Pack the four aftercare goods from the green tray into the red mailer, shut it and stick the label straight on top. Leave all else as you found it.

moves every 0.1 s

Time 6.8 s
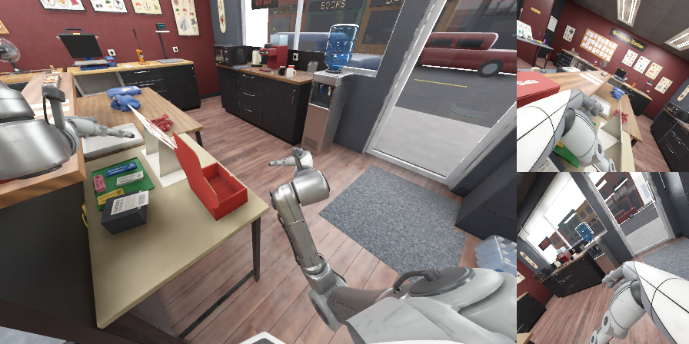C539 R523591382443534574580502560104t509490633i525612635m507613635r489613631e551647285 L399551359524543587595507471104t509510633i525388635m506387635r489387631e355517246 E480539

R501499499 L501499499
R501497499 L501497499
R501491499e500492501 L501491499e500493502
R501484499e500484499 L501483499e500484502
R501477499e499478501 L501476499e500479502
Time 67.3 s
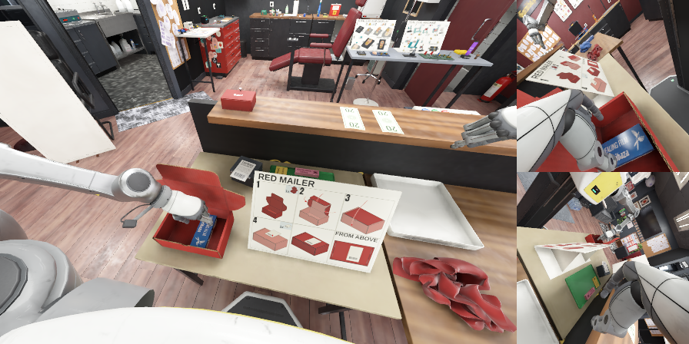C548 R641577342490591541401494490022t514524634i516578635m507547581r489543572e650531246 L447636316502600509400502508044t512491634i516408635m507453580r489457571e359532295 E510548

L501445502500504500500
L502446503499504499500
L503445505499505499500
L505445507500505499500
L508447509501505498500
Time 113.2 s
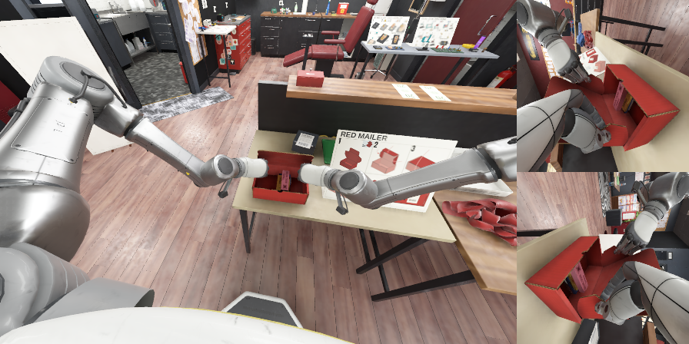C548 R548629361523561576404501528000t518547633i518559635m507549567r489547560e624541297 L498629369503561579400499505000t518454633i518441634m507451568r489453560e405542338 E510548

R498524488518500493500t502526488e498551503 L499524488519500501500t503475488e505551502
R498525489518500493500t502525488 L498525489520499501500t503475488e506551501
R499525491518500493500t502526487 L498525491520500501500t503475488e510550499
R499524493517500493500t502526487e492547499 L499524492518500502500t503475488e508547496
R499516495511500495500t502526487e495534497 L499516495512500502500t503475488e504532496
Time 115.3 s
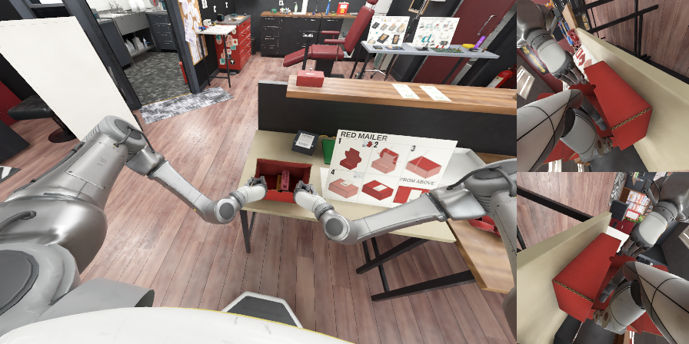C548 R547642356530527591405504530009t516532634i517567635m507547575r489545567e622569297 L497642365502528596400496503008t516467634i517433635m507453574r489455567e408570337 E510548

Rm499500502r501498504 Lt500499501m500501504r500502504
Rm499500502r500499503 Li500499500
Lr500500501
Rm500500502 Lm499499502r500500501
Rm500500502
Rm500500502 L500499498
Rm500500502 Lm500499501
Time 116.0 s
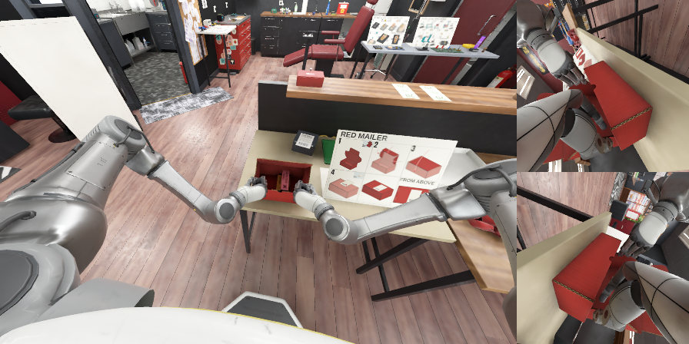C548 R547642356530527591405504530007t516534635i517567635m507547579r489544571e622569297 L497642364502527596400496503007t516466634i517432635m506453579r489457571e408570337 E510548

R501499499
L499499499
hold
hold
R496495488 L500494488
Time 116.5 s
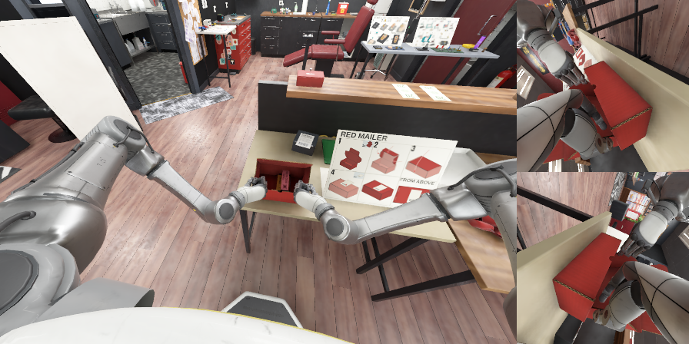C548 R547642355530527591405504530007t516534635i517567635m507547580r489544571e622569297 L497642364501527596400496503008t516466635i517432635m507453580r489457571e407570337 E510548

R493490478 L500490477
R492487473e502501498 L500487472e500503499
R491487473e500501500 L500487472e501503500
R491488474e500503500 L500488473e502503500
R490490476t500498500i500502501e498505500 L497490476500499499500t500502500i500499500e500505499
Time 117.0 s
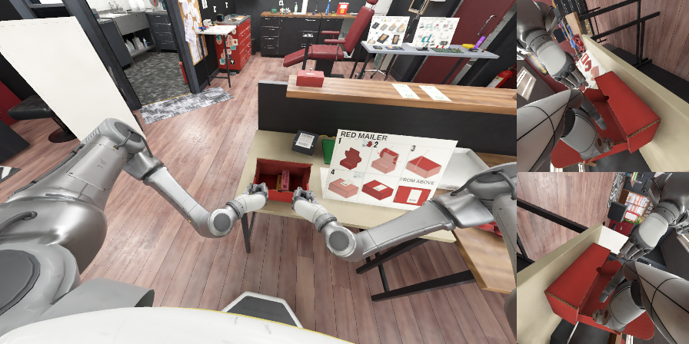C548 R543635342530528591405504530007t516534635i517567635m507547580r489544571e623570296 L496635350502528596400496503008t516466635i517432635m507453580r489457571e407571336 E510548

R485495480500499495500t499495500i499506501 L487495490496493498500t499505500i499495500
R479501485500498491500t499491499i500509500 L477502505492487496500t499508500i499492500
R476503488499498489500t499492500i500508500 L473505513490485495500t498510500i499489500
R476503489499498488500e473510518 L473505514489485495500t498511499i500489500e483495493
R476503489499498488500e471508519 L476503514489484494500t498511499i500489500e484493495
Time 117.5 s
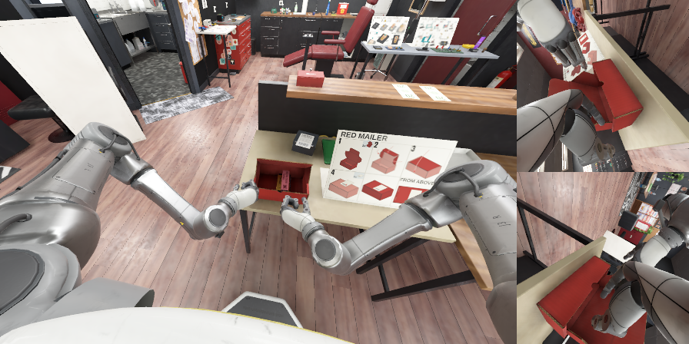C548 R532636335531524592406521526022t514525634i517577636m507547580r489544571e614575302 L484638354483544588402502480027t514479634i516419635m507453580r489457571e399571333 E510548

R477503489499498488500t500499500 L479502513489484494500t498511500i500489500e488494495
R477502490498498488500 L482502512489484495500t498511500i500489500
R477501491498498489500 L484501512489485495500t498512500i500488500
R478500492498498489500 L487500511490485494500
R479500492498497489500 L490499511490485494500
